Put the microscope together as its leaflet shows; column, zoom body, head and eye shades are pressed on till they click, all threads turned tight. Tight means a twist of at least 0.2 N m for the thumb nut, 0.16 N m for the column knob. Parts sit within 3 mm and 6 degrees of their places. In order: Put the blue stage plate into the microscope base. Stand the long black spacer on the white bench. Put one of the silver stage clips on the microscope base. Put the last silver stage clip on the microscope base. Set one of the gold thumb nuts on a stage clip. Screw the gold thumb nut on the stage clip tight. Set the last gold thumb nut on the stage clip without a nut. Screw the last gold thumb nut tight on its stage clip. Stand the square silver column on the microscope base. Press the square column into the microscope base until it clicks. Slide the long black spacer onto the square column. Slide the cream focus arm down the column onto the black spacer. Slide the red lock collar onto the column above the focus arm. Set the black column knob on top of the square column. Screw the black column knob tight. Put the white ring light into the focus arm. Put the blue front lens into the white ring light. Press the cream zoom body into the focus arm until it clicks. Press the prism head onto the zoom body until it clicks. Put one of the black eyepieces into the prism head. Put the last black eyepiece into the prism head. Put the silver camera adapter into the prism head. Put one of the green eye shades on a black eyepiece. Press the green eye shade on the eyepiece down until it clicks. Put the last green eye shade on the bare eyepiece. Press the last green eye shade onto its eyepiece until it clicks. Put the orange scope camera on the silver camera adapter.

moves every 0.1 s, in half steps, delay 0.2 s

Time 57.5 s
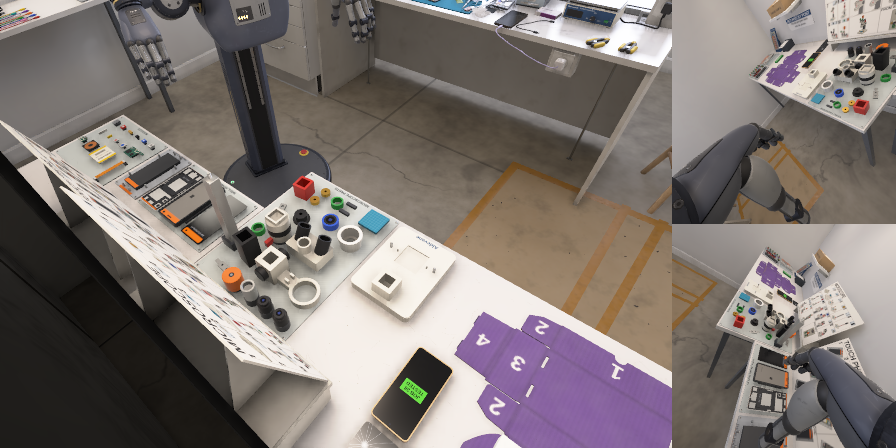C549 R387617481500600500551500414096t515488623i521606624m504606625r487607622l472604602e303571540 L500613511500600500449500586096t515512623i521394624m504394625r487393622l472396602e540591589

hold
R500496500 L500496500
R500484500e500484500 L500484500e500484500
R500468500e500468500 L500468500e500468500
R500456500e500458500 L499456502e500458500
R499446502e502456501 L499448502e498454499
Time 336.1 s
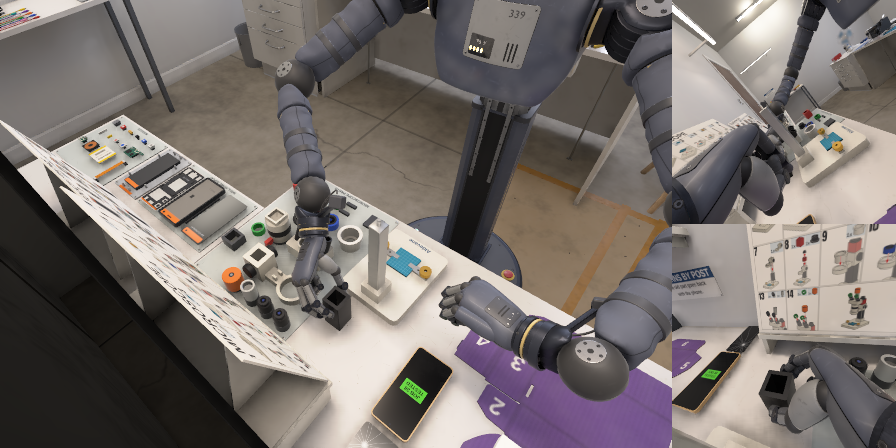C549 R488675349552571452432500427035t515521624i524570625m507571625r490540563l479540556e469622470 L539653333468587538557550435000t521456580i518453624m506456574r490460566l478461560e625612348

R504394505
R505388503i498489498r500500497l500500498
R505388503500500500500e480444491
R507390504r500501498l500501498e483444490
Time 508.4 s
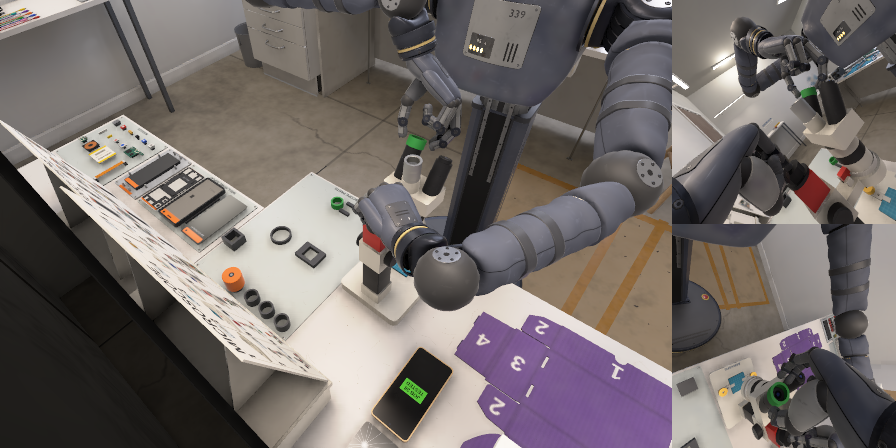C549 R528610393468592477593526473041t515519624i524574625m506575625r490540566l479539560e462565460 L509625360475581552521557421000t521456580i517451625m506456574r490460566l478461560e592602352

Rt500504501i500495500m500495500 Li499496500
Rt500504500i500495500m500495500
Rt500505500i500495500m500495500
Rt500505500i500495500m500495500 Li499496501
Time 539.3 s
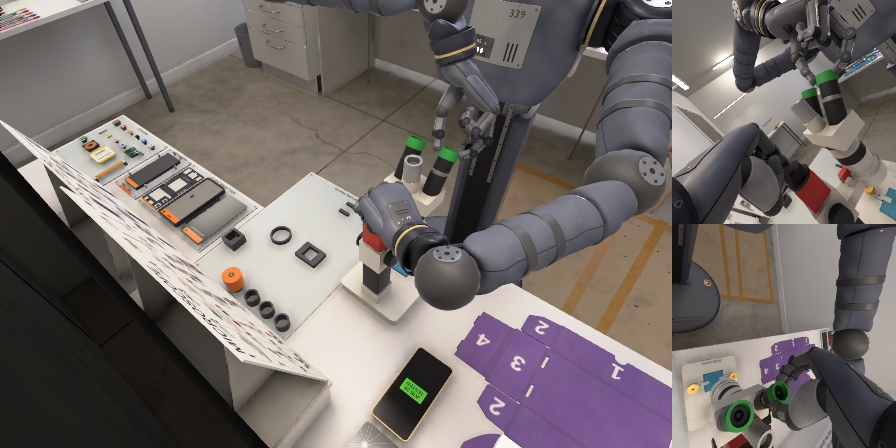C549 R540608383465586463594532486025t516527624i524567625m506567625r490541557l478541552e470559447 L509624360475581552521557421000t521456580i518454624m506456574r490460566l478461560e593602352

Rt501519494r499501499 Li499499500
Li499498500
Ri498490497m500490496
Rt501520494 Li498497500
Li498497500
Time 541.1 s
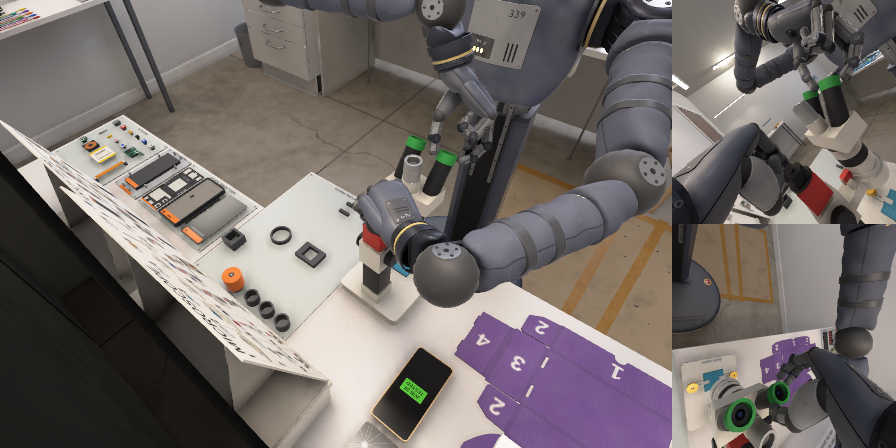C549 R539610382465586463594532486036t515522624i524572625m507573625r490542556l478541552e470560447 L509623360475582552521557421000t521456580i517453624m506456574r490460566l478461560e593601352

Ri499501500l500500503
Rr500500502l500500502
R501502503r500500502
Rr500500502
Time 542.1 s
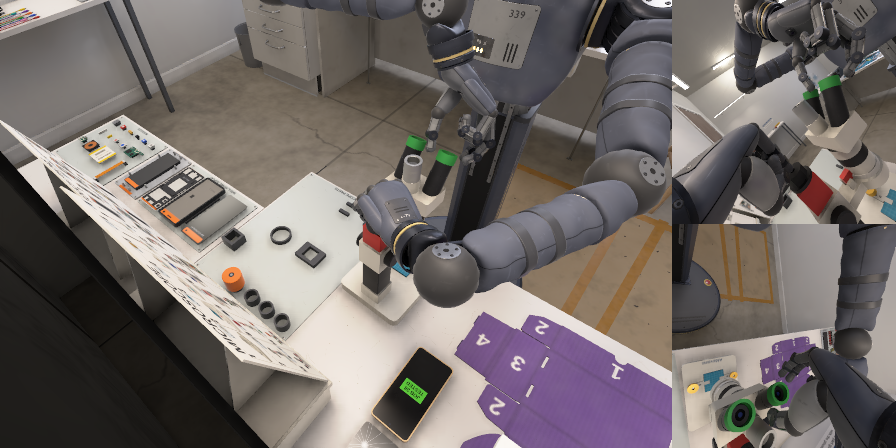C549 R540608383465586463594532486049t515515624i523579625m507579625r490541565l479540559e470559447 L509623360475582552521557421000t521456580i517453624m506456574r490460566l478461560e593601352

R446444510501512494500
R412484500501514494500
R397518493501514491500
R397538491501516491500
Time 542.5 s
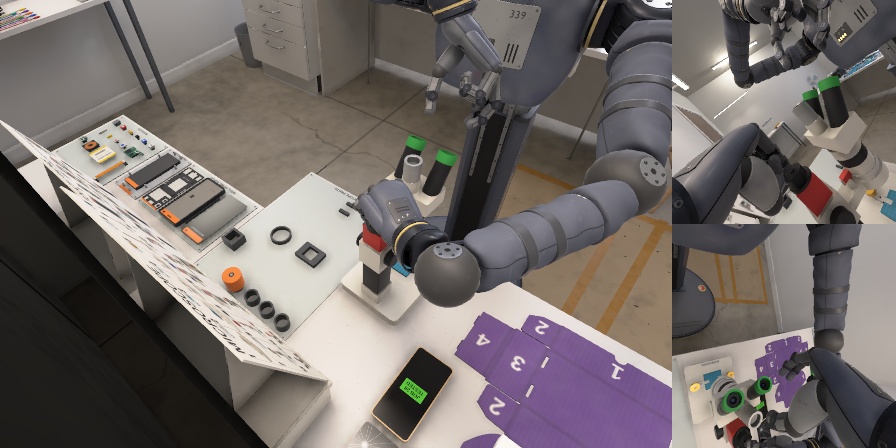C549 R536593386466587465594529481051t515514624i523580625m507580625r490540566l478539560e469553454 L509623360475582552521557421000t521456580i517453624m506456574r490460566l478461560e593602352

R402546489501518491500
R405546488499518490500e475548543
R405548488499520490500e481544537
R405548488499520490500e484540535
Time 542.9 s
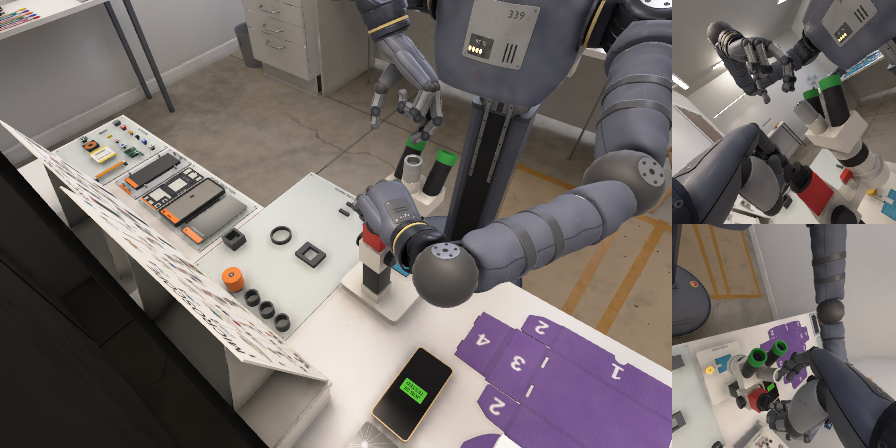C549 R514599383469590470593523470051t515514624i523580625m507580625r490540566l478539560e460563465 L509623360475582552521557421000t521456580i517453624m506456574r490460566l478461560e593602352

R405548488498522487500
R403548487496522486500
R405548488495524488500
R405546488495524488500
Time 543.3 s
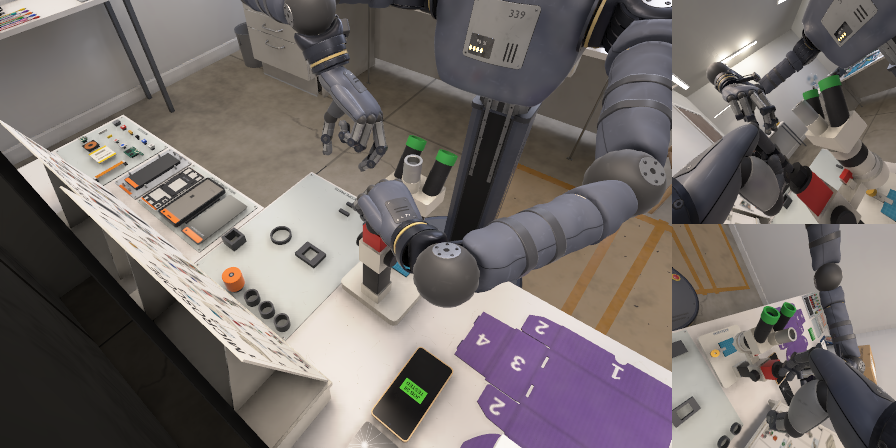C549 R494609380472593474589514457051t515514624i523580625m507580625r490540566l478539560e456571474 L509623360475582552521557421000t521456580i517453624m506456574r490460566l478461560e593602352

R404546490495524488500
R405546488495524488500e500532500
R405546488495524488500e502528489
R405548488494522490500e503528483
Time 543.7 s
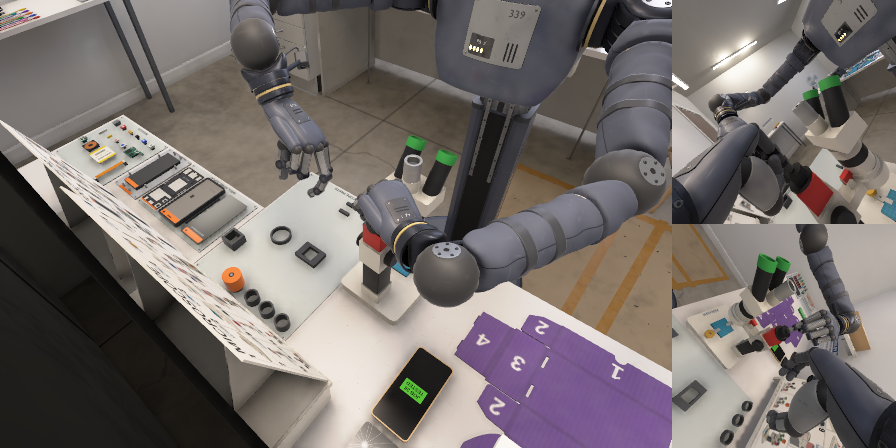C549 R473619377477594476581504442051t515514624i523580625m507580625r490540566l478539560e455579480 L509623360475582552521557421000t521456580i517453624m506456574r490460566l478461560e593601352

R408552490493520492500
R413558491493520492500
R419566492493518492500
R428576493495518493500
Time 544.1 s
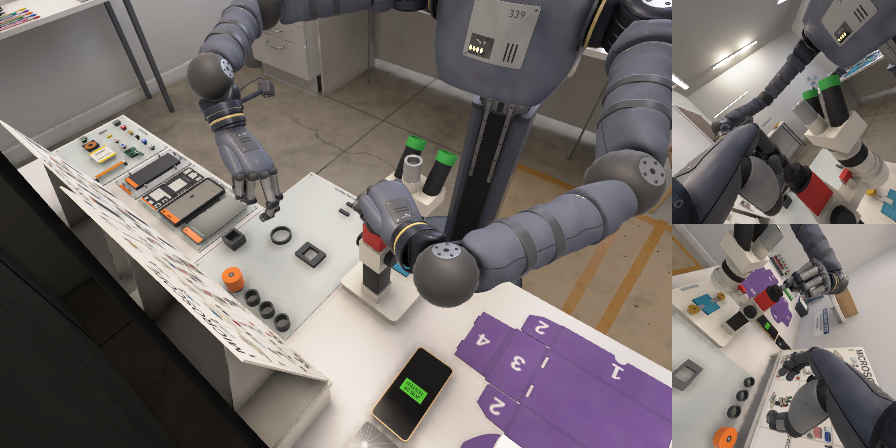C549 R453630374482595476570496429051t515514624i523580625m507580625r490540566l478539560e455585480 L509623360475582552521557421000t521456580i517453624m506456574r490460566l478461560e593602352

R441586494494516494500
R455594497494514494500
R472602500494514494500e520554461
R488602500496512495500e525552461
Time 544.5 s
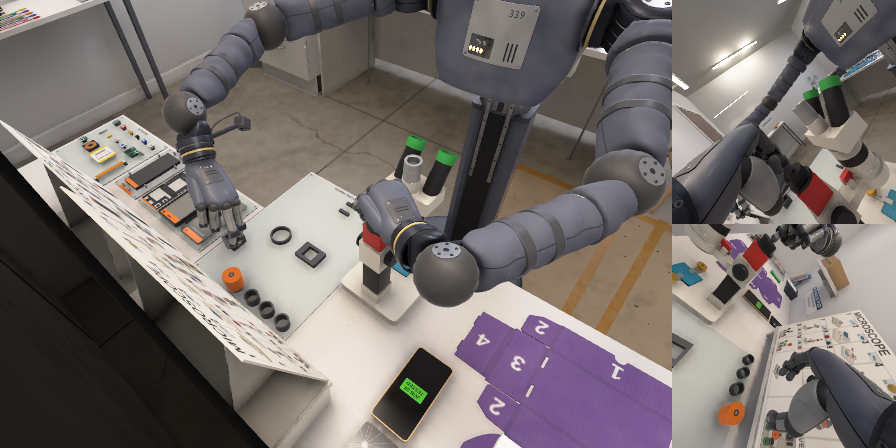C549 R437645371485596475560488421051t515514624i523580625m507580625r490540566l478539560e457594475 L509623360475582552521557421000t521456580i517453624m506456574r490460566l478461560e593602352

R499588502497508498500e524548463
R504568505498506499500
R504536505497504501500
hold
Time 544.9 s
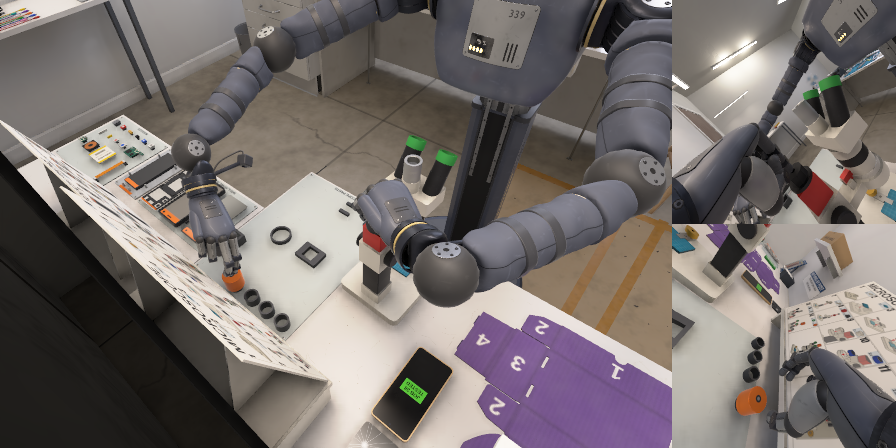C549 R432667370487595473553484417051t515514624i523580625m507580625r490540566l478539560e461605471 L509623360475582552521557421000t521456580i517453624m506456574r490460566l478461560e593601352

R503500502
hold
hold
hold
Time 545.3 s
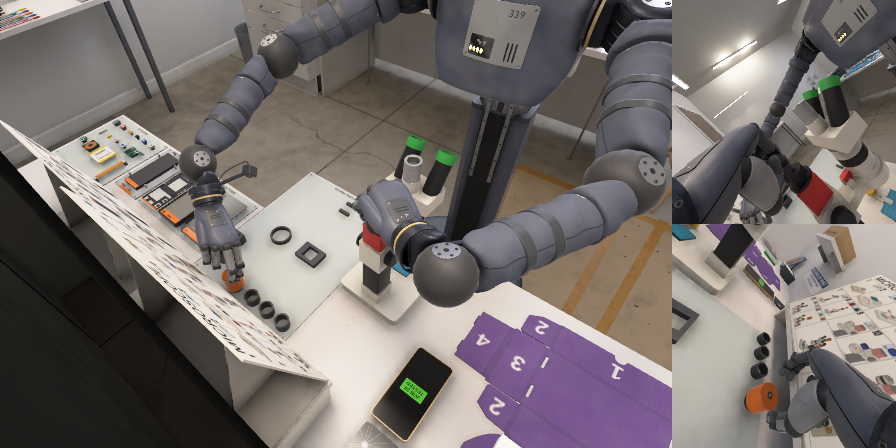C549 R432671371486595472551483416051t515514624i523580625m507580625r490540566l478539560e462608471 L509623360475582552521557421000t521456580i517453624m506456574r490460566l478461560e593601352

hold
hold
R505496503
hold
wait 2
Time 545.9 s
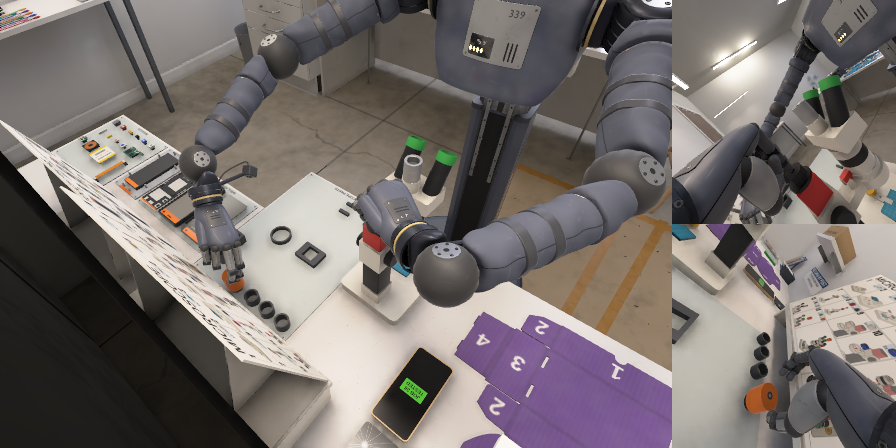C549 R432671370486595472552483416051t515514624i523580625m507580625r490540566l478539560e462608471 L509623360475582552521557421000t521456580i517453624m506456574r490460566l478461560e593601352

R504516505
R504534505t500505500i500496500m500496500
R507544504i500495500m500495500
R505536503t500505500
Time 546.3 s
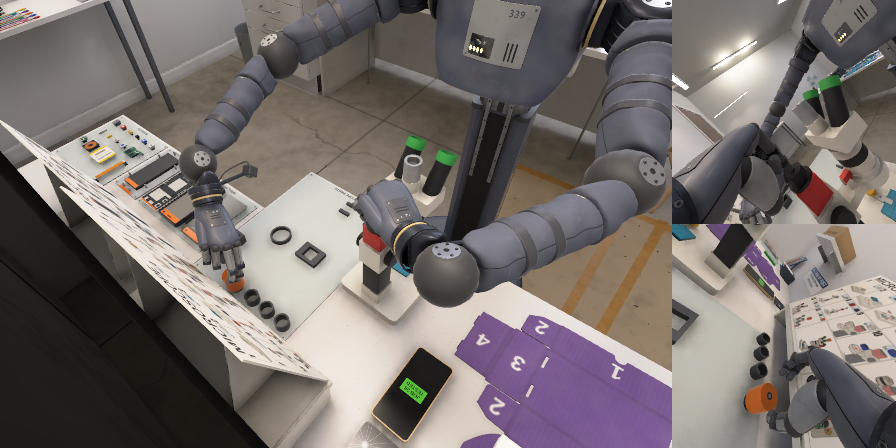C549 R432672370486595472552483416051t515514624i523580625m507580625r490540566l478539560e462608470 L509623360475582552521557421000t521456580i517453624m506456574r490460566l478461560e593601352

R505522503t500504500i500496500m500495500
Rt500499500i500496500m500496500
Ri500496500m500495500
Ri500496500m499500500
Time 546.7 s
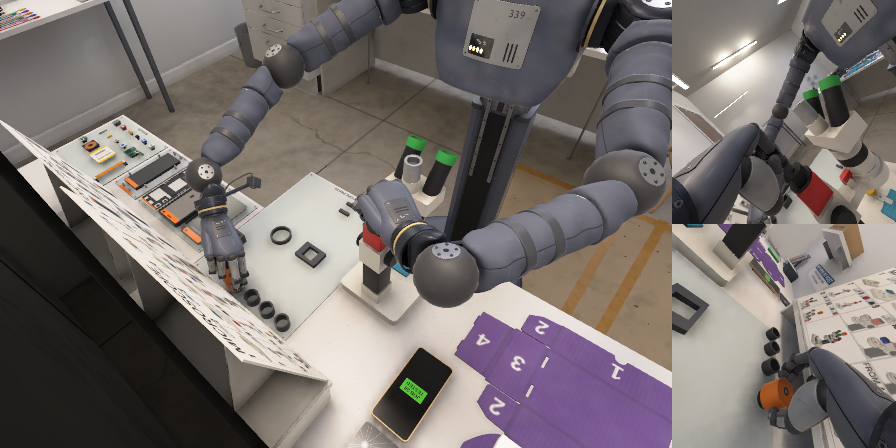C549 R433680370486595472552483416041t515518624i523575625m507575625r490540566l478539560e464612468 L509623360475582552521557421000t521456580i517453624m506456574r490460566l478461560e593601352

Ri500496500m500501500
Ri500496500
Rt500506500i500499500m500497500r500500499l501501499
Rt501511499i500498499m500494499r500500497l501500497
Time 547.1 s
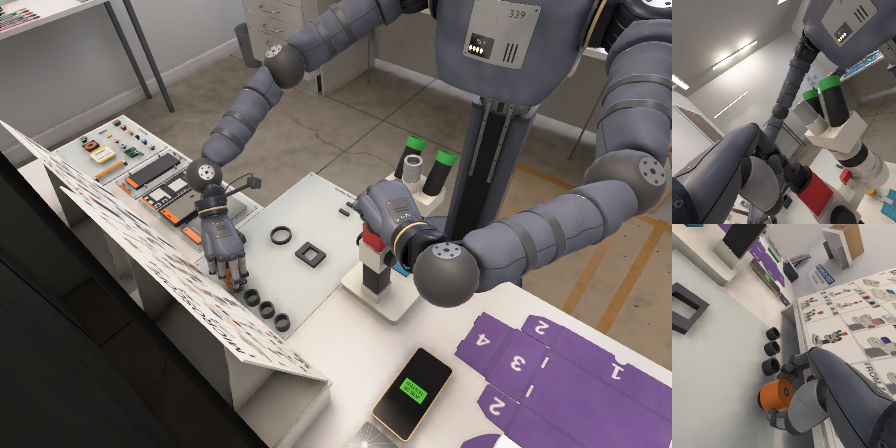C549 R433680370486595472552483416040t515516624i523570625m506573625r490540566l478539560e464612468 L509623360475582552521557421000t521456580i517453624m506456574r490460566l478461560e593601352

R502500504t501509499m500496499l501500497
Rt501509499i500495499m500495499r500500497l501500497
Rt501510498i499493499m500494498r500500497l501500497
R505494503t501512498m500493498
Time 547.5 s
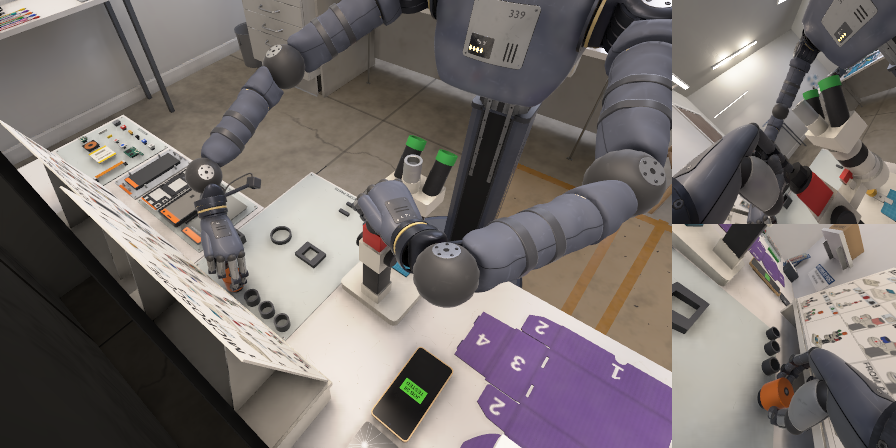C549 R433680370486595472552483416037t515519624i524571625m506571625r490540563l479539557e464612468 L509623360475582552521557421000t521456580i517453624m506456574r490460566l478461560e593601352

R504472505r500500497l500500498
R505442503l500500498
R511414504t500513498r500501497l500500498e479456513
R523400504500498500500t500514497i499493498l500501498e477446516
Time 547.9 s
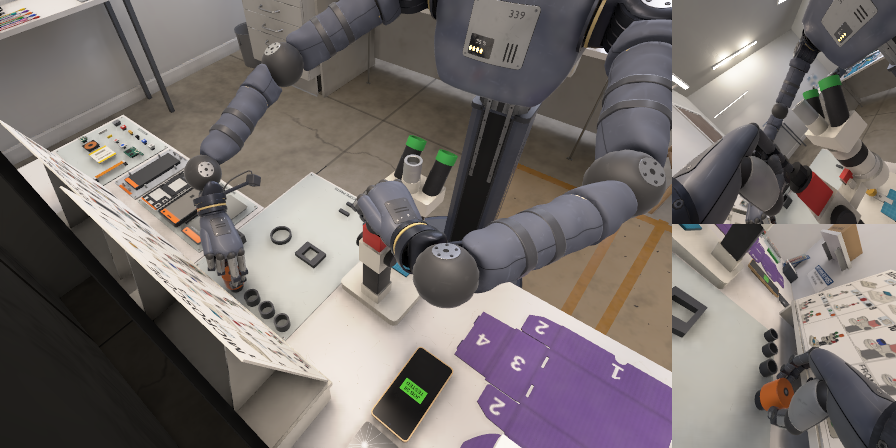C549 R433676371486595472552483416036t515519624i524570625m507570625r490540560l479539554e464611469 L509623360475582552521557421000t521456580i517453624m506456574r490460566l478461560e593602352

R536398505t501516497i499492498m499493498r500501498e479448520
R548404505500498500500t501518496m499492498r500501498e483452520
R561410506500496500500l500501499
R571416505r500501499
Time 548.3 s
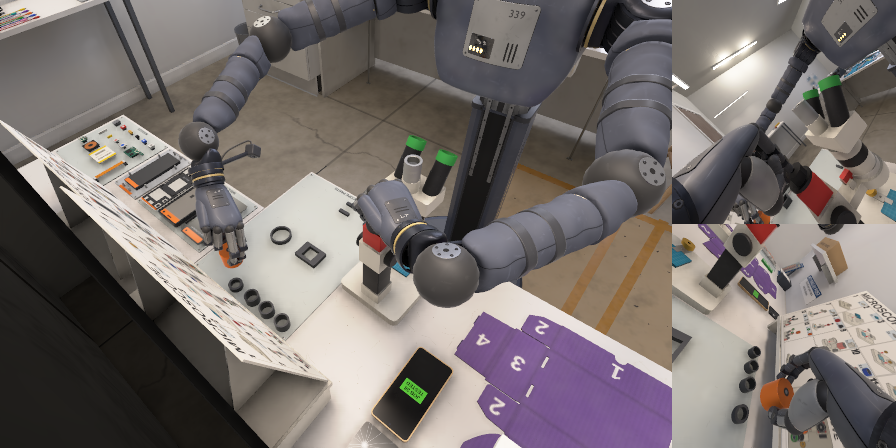C549 R438656371486595472552483416036t515519624i524570625m506570625r490541557l479540552e458600477 L509623360475582552521557421000t521456580i517453624m506456574r490460566l478461560e593602352

R580424505500496500500r499501499l500501499
R586430508500496500500
R588434507500496500500
R589436506500496500500e498464496
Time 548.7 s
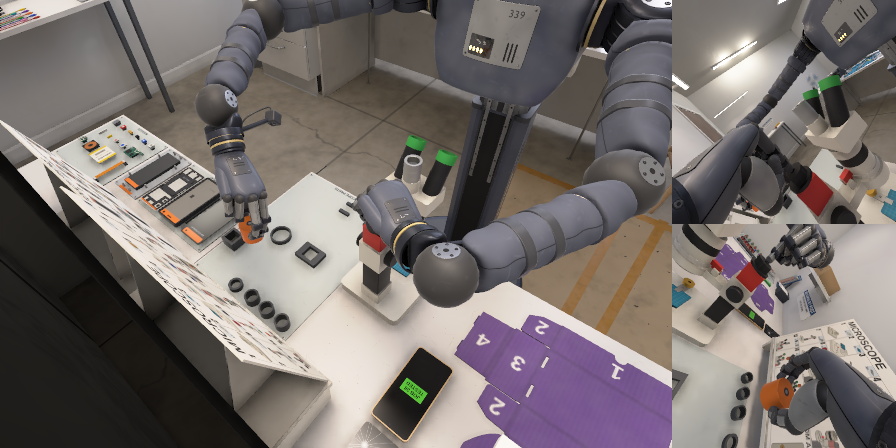C549 R453639372486595472555483418035t515519624i524570625m506570625r490542556l478541551e455591483 L509623360475582552521557421000t521456580i517453624m506456574r490460566l478461560e593602352

R589438506501496498500e499466490
R591436507500496500500e499466486
R591438507498496499500e501468482
R591438507500496500500
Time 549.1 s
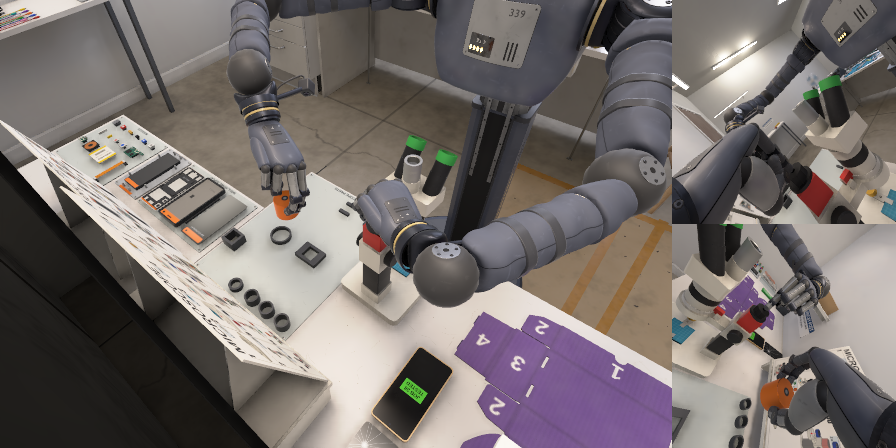C549 R471625373487595471557483419035t515519624i524570625m506570625r489542556l478541551e454583486 L509623360475582552521557421000t521456580i517453624m506456574r490460566l478461560e593601352

R591436507500496500500
R591436507500496500500
R588438507501496498500
R588438507
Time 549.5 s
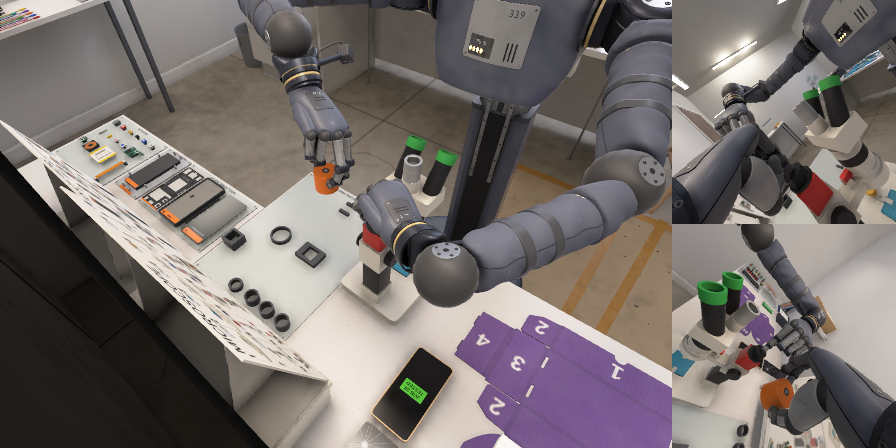C549 R490611375488595470559483421035t515519624i524570625m506570625r489542556l478541551e454575484 L509623360475582552521557421000t521456580i517453624m506456574r490460566l478461560e593601352

R591438507500496500500
R594442506
R595454507e517460452
R591470507498498499500t500517496i499491498r500501500e518466453
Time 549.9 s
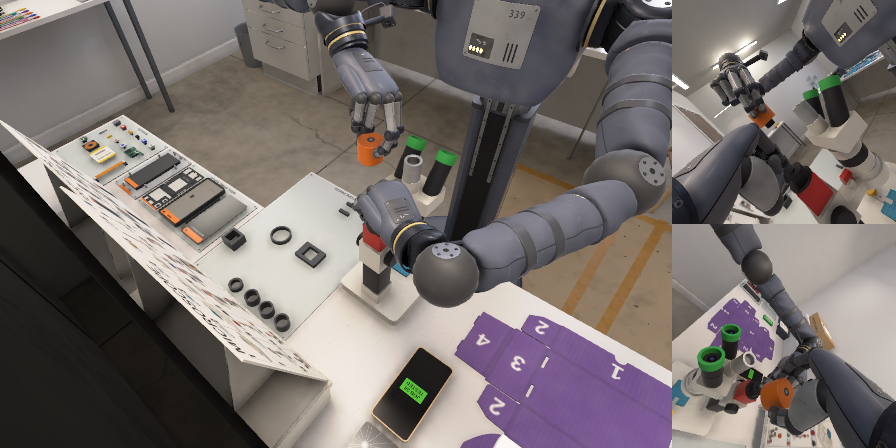C549 R509598376488595471561483423035t515519624i524570625m506570625r489542556l478541551e456567477 L509623360475582552521557421000t521456580i517453624m506456574r490460566l478461560e593601352

R561504506e510490467
R527532504e501514482
R505532503
hold
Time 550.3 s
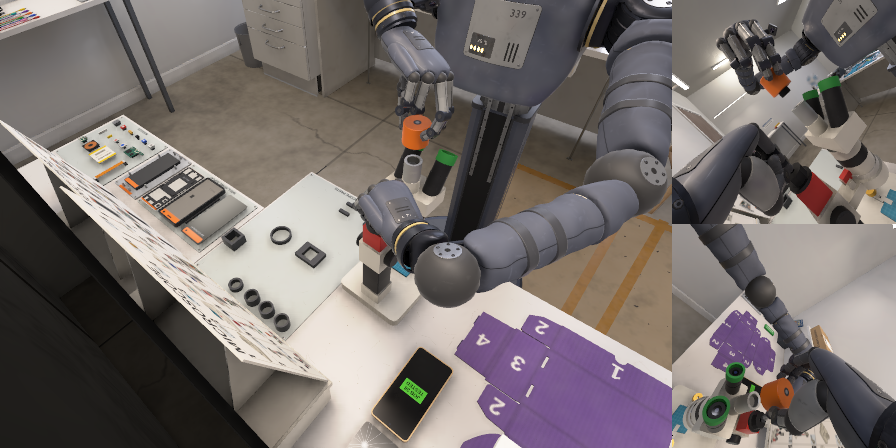C549 R524595377489595470562483423035t515519624i524570625m506570625r490543556l478541551e460560469 L509623360475582552521557421000t521456580i517453624m506456574r490460566l478461560e593601352

R501502503
hold
hold
hold
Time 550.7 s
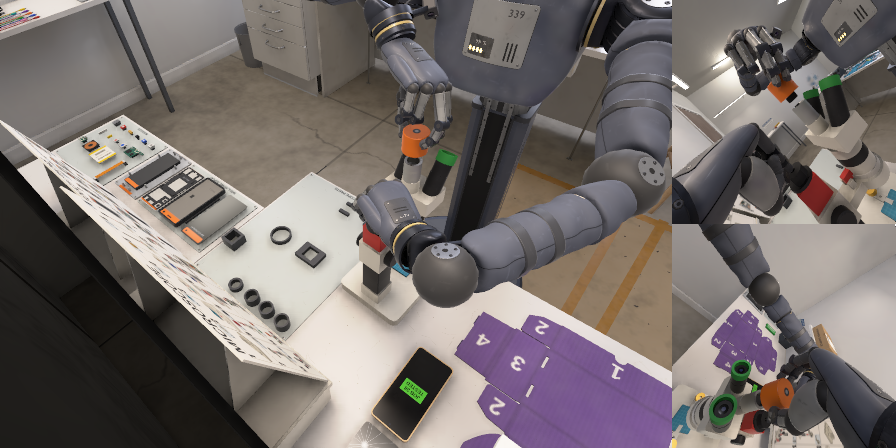C549 R524597377489595470562483423035t515519624i524569625m506570625r490543556l478541551e459562469 L509623360475582552521557421000t521456580i517453624m506456574r490460566l478461560e593601352

hold
hold
hold
R502502501
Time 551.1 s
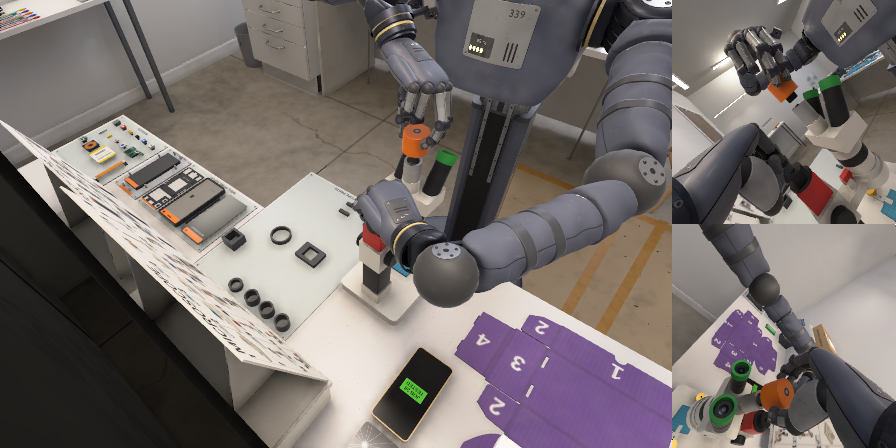C549 R524598377489595470562483423035t515519624i524569625m506570625r490543556l478541551e459562469 L509623360475582552521557421000t521456580i517453624m506456574r490460566l478461560e593601352

hold
hold
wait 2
R502508504502500501500
R502512504502500504500
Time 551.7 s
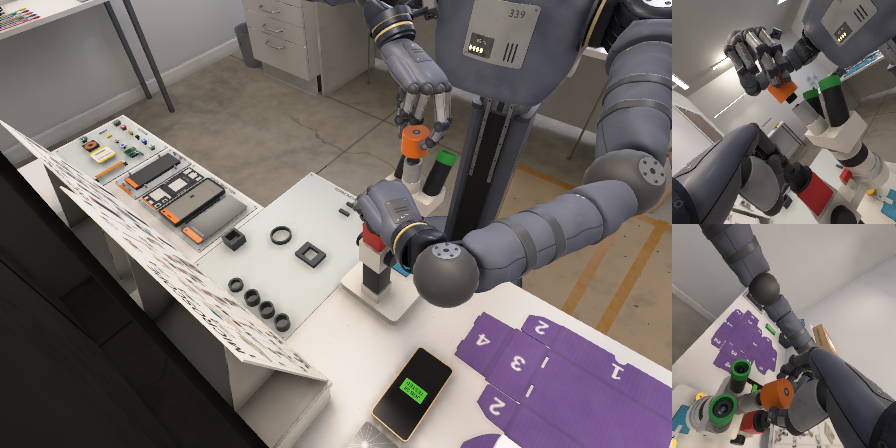C549 R524598377489595470562483423035t515519624i524569625m506570625r490543556l478541551e459562469 L509623360475582552521557421000t521456580i517453624m506456574r490460566l478461560e593601352

R503516502
R503514502
R503516502
R502514504
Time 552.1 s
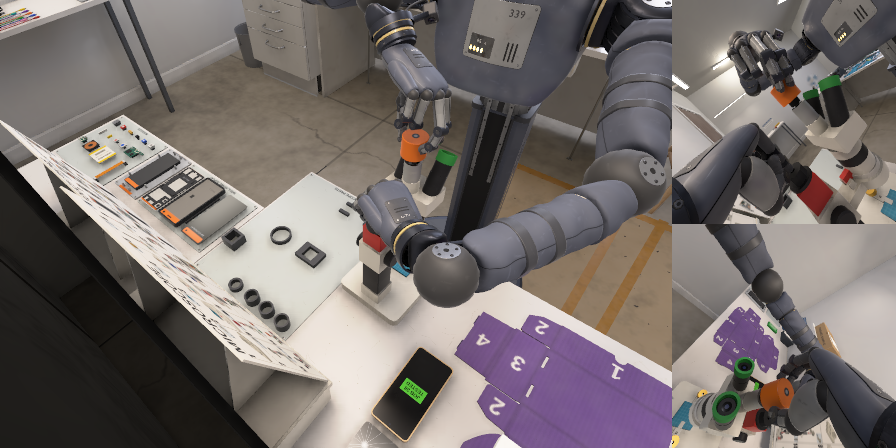C549 R524600377488595471562485423035t515519624i524569625m506570625r490543556l478541551e459562468 L509623360475582552521557421000t521456580i517453624m506456574r490460566l478461560e593601352

hold
hold
hold
R503502502
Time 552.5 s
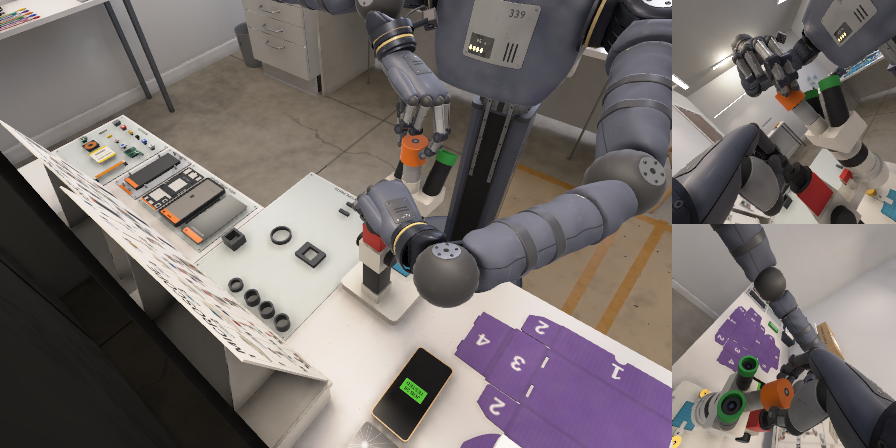C549 R524602377488595471562484423035t515519624i524569625m506570625r490543556l478541551e459564468 L509623360475582552521557421000t521456580i517453624m506456574r490460566l478461560e593601352

hold
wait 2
R501502503
R501504503t500513498i499494499m501494498
Rt500504500i500498500m500498500
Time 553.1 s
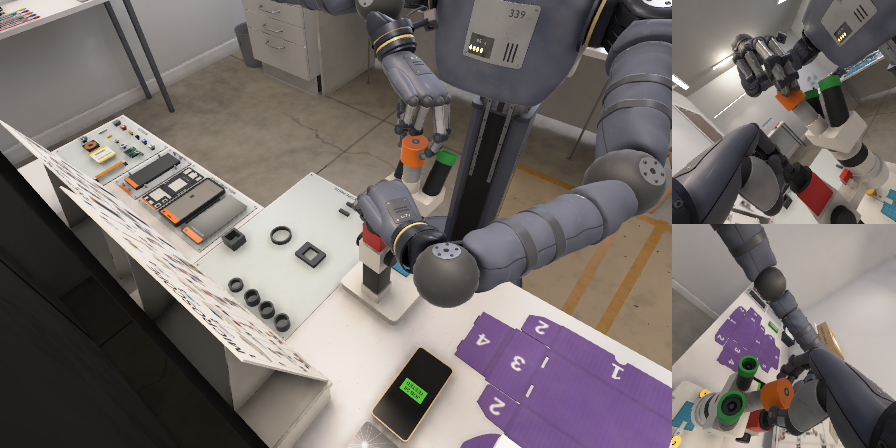C549 R524602377488595471562484423035t515519624i524569625m506570625r490543556l478541551e459564468 L509623360475582552521557421000t521456580i517453624m506456574r490460566l478461560e593601352

R503504502t500499500i500501500m500501500
Rt500498500i500502500m499502500
Rt500497500i500503500m500503500
Rt500496500i500504500m500504500
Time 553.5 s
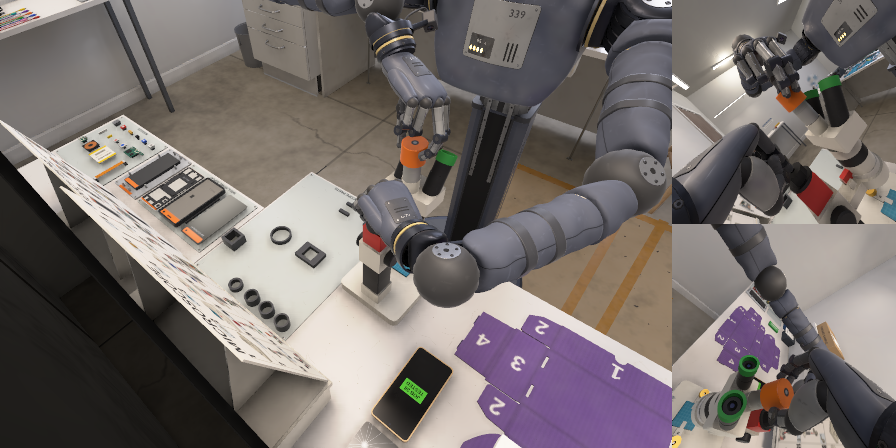C549 R524603377488595471562484423038t515518624i524570625m506571626r490543556l478541551e459564468 L509623360475582552521557421000t521456580i517453624m506456574r490460566l478461560e593601352

Rt500496500i500507500m500507500r500498503l500500503
Rt500499500r500497504l500499503
Rm500504500r500498507l501498506
Rl501499503
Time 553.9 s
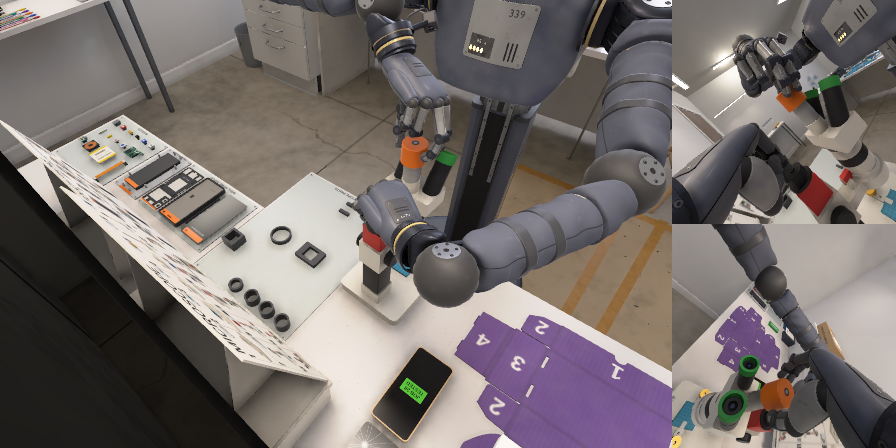C549 R524603377488595471562484423047t514514624i524575625m506576625r490543557l478541551e459564468 L509623360475582552521557421000t521456580i517453624m506456574r490460566l478461560e593601352

Rr500499503
Rr500500502l500500502
Rr500500502
hold
Rr500500502l501500502
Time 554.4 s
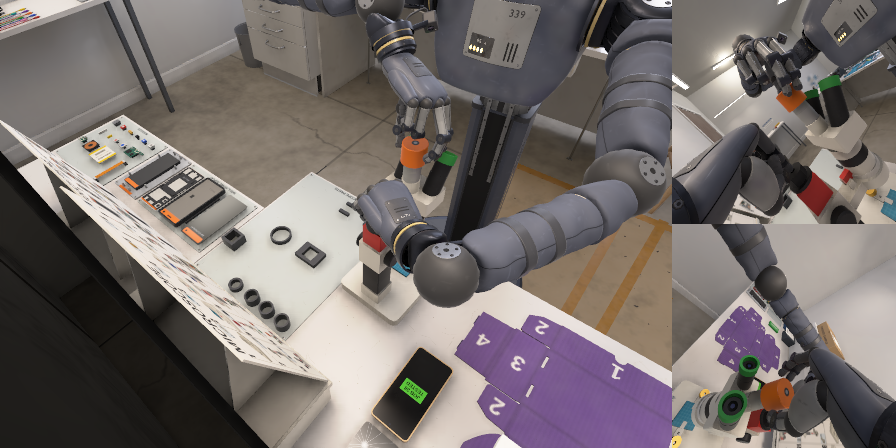C549 R524603377488595471562484423050t514514624i524579625m506580625r490540564l478540557e459564468 L509623360475582552521557421000t521456580i517453624m506456574r490460566l478461560e593601352

R501496503t501496500i500505500m501504500 L505496503
R502476504t501490500i500510500m501510500 L514474496
R501452505t500491500 L526452487
R502438517t500494500 L555450469
R496440535i500502500e500474528 L581460452
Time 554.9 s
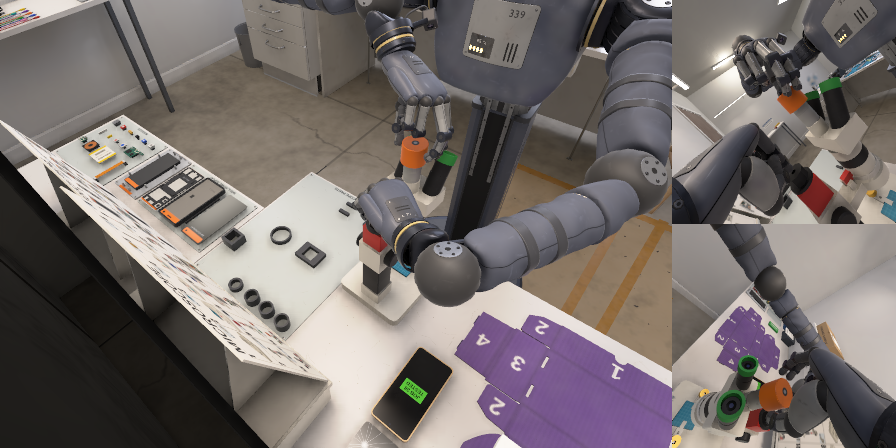C549 R524601377488595471562485423058t515510624i524584625m506584626r490540566l479539559e459563468 L509621360475582552521557421000t521456580i517453624m506456574r490460566l478461560e593601351

R487446557 L593468441e547480479
R481452577 L590476441e541478482
R476460588 L574488453
R475468587 L555500465
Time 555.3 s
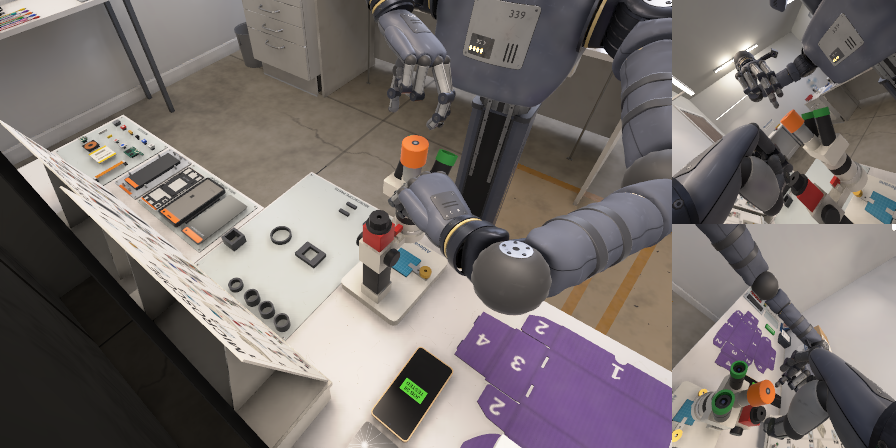C549 R522589384488595471562484423070t515504624i524589625m507589625r490540566l479539560e459557475 L524612350475582552521557421000t521456580i517453624m506456574r490460566l478461560e604598347

R475482571 L531504483
R480496551 L512504495
R489502526
R497502510
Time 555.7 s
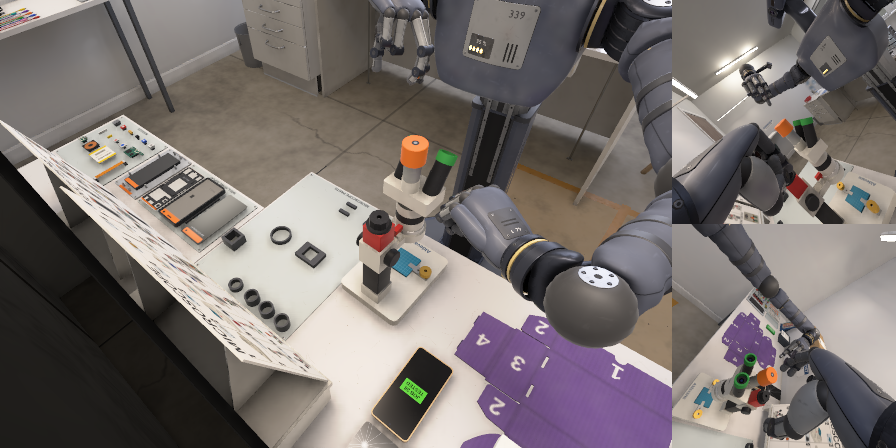C549 R516581401488595470562484423070t515504624i524589625m507589625r490540566l479539560e457559492 L536611342475582552522557421000t521456580i517453624m506456574r490460566l478461560e612596345

hold
hold
hold
hold
